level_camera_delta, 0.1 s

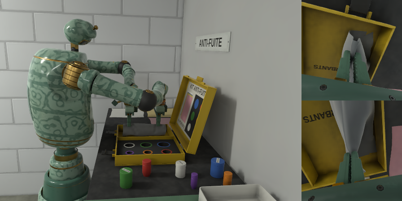R 54 427 1271, -1 100 10, -13 -10 99, 2. L -113 425 1252, -2 99 11, -12 -11 99, 9. Base. Camera 1328, 1 22 97, 100 -2 0

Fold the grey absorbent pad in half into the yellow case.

R501514488503500500498 L501512487503500500497 B500500500
